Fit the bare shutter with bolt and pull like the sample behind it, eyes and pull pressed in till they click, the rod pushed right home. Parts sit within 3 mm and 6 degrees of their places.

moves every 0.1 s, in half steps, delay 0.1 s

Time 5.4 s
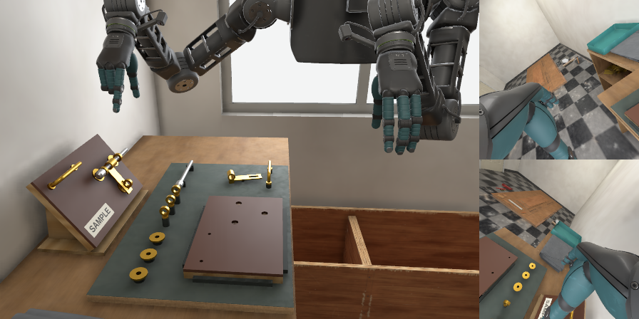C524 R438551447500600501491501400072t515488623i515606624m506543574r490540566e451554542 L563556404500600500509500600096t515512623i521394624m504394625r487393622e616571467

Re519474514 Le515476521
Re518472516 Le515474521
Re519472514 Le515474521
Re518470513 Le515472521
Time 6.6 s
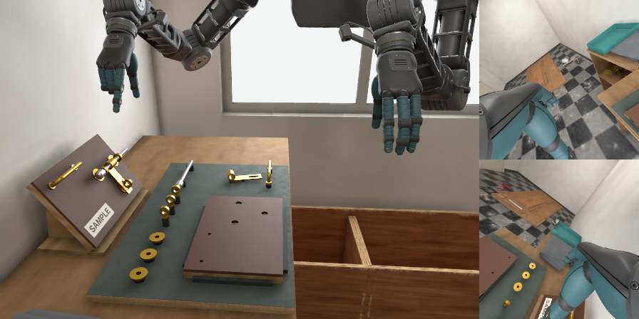C524 R438551447500600501491501400072t515488623i515606624m506543574r490540566e461538549 L563556404500600500509500600096t515512623i521394624m504394625r487393622e624556478

hold
hold
R502520482500506500500t500503501i500497501
R506546464500512500500t500512501i500489501
R511574441499518502500i500489501
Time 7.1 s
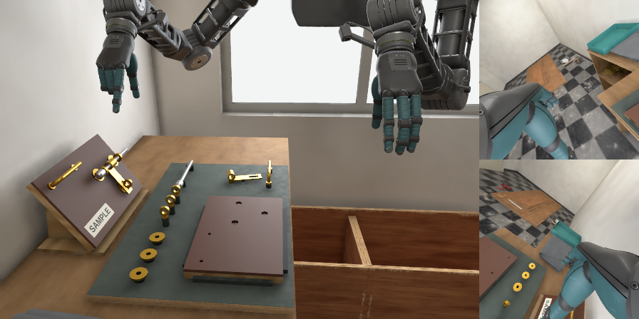C524 R438552446500600501490501401071t515488623i515605624m506543574r490540566e461538549 L563556404500600500509500600096t515512623i521394624m504394625r487393622e624555478

R513592426497524501500t500511500i500487497
R514604420497526501500t500509495i500487488
R515606415497528501500t500511489i500486483
R515606415496528502500t501512483i501491486
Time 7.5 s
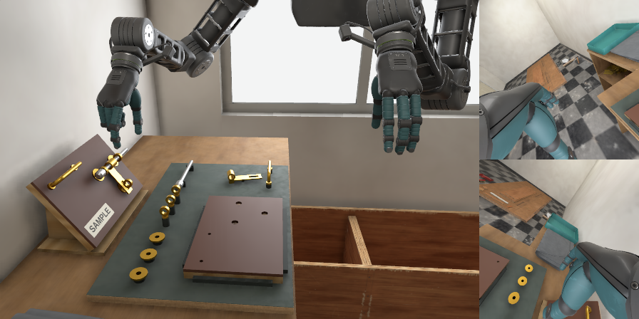C524 R440570432500600500475500403046t515504624i515586621m506543574r490540566e463543541 L563556404500600500509500600096t515512623i521394624m504394625r487393622e624555478

R515608415496528502500t500508488i500497494
R516608416497528501500t500505493i500499499
R516608416497528501500t500507498i501493498m500500499r500500499
R515606415496526502500t500501499i500499500m501500500
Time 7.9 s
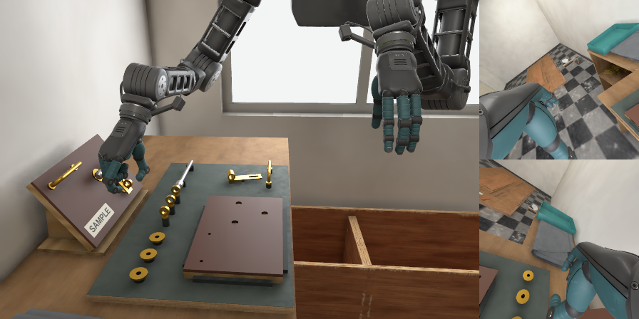C524 R443589418499600499459499409030t516515608i516577608m506543574r490540566e471551526 L563556404500600500509500600096t515512623i521394624m504394625r487393622e624555478

R513606421498526503500m500500501
R512598442499520502500m500500501
R509588463499512502500r500500501
R502570485
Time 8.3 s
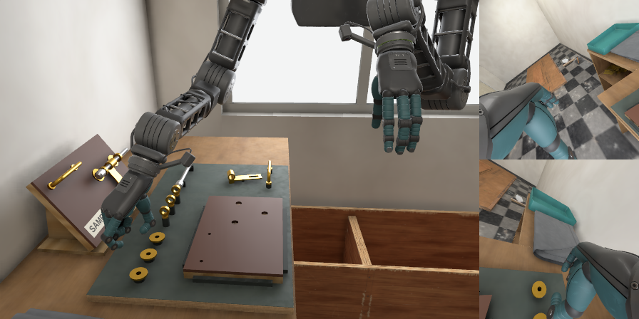C524 R446613400498600499442498419028t516517607i516576608m506543575r490540566e482556509 L563556404500600500509500600096t515512623i521394624m504394625r487393622e624555478

R500548496 L500500500
R500524500
hold
hold
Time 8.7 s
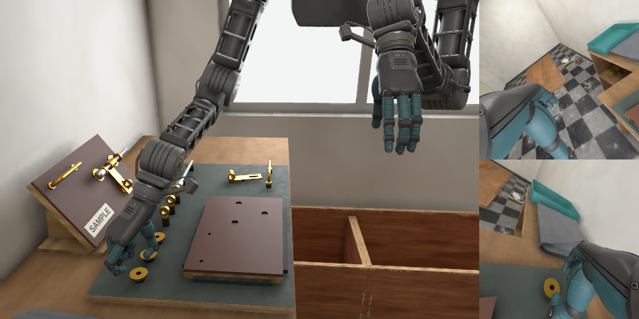C524 R446623398497600498440497420028t516517607i516576608m506543575r490540566e485556504 L563556404500600500509500600096t515512623i521394624m504394625r487393622e624555478

hold
R502518501
R503534502
R503540502
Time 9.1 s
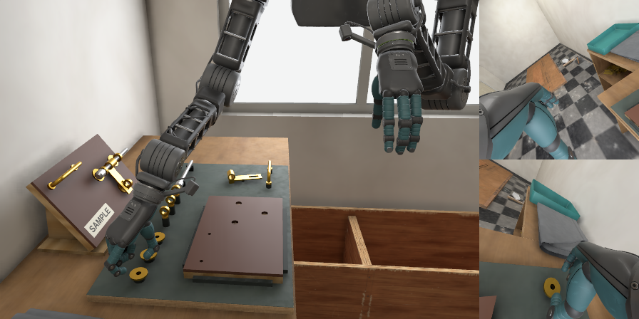C524 R446625398497600498440497420028t516517607i516576608m506543575r490540566e485556504 L563556404500600500509500600096t515512623i521394624m504394625r487393622e624555478

R501530498
R501518498
hold
hold
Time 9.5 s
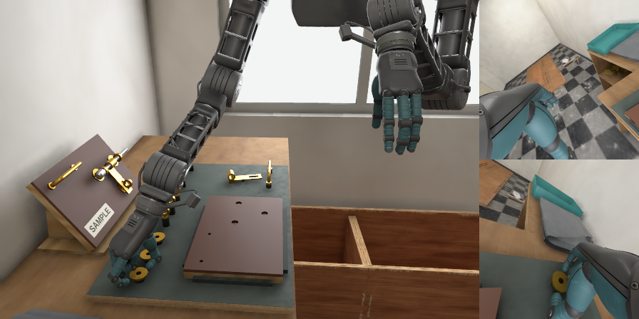C524 R446631398497600498440497420028t516517607i516576608m506543575r490540566e486556502 L563556404500600500509500600096t515512623i521394624m504394625r487393622e624555478

hold
Rt501506500i501495500
hold
R499500502i501495500
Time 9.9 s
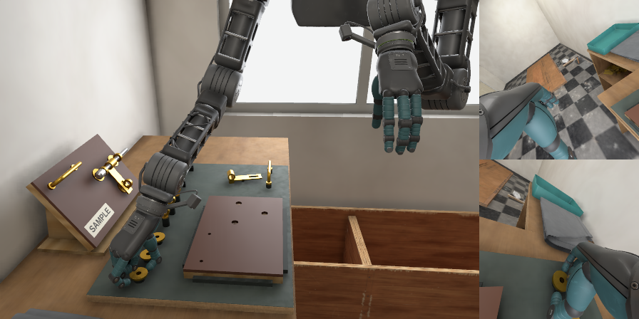C524 R447631398497600498440497420026t516518607i516575608m506543575r490540566e486556502 L563556404500600500509500600096t515512623i521394624m504394625r487393622e624555478

Ri500496500
Rt500497499i500499499
Rt499500499i500497499m500500498r500500498
Rt500503498i501496498m500500497r500500497
